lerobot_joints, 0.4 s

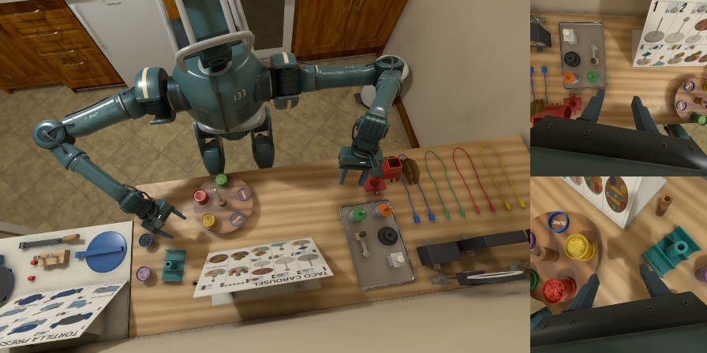R joints 103 70 -124 118 -91 41 -11, 427 -242 918, 27 39 -88, 82 -57 0, 72. L joints 139 82 -114 116 -81 90 22, 406 370 1142, 33 -7 -94, -22 -98 0, 48. Torso joints 423. Base. Camera 660 87 1920, -36 3 -93, 12 99 -2
{"right_j1.pos": 102.7, "right_j2.pos": 70.3, "right_j3.pos": -124.0, "right_j4.pos": 118.0, "right_j5.pos": -91.1, "right_j6.pos": 40.9, "right_j7.pos": -10.9, "right_grip.pos": 65, "left_j1.pos": 138.5, "left_j2.pos": 81.9, "left_j3.pos": -114.4, "left_j4.pos": 116.2, "left_j5.pos": -80.9, "left_j6.pos": 90.3, "left_j7.pos": 21.7, "left_grip.pos": 43, "t1.pos": 422.8, "forward.pos": 0.0, "left.pos": 0.0, "turn_left.pos": 0.0}

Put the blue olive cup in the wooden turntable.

{"right_j1.pos": 101.7, "right_j2.pos": 72.8, "right_j3.pos": -122.3, "right_j4.pos": 108.6, "right_j5.pos": -92.5, "right_j6.pos": 52.9, "right_j7.pos": -4.0, "right_grip.pos": 65, "left_j1.pos": 138.8, "left_j2.pos": 81.7, "left_j3.pos": -114.2, "left_j4.pos": 116.0, "left_j5.pos": -80.7, "left_j6.pos": 90.6, "left_j7.pos": 21.7, "left_grip.pos": 43, "t1.pos": 420.0, "forward.pos": -0.2, "left.pos": 0.0, "turn_left.pos": 0.0}
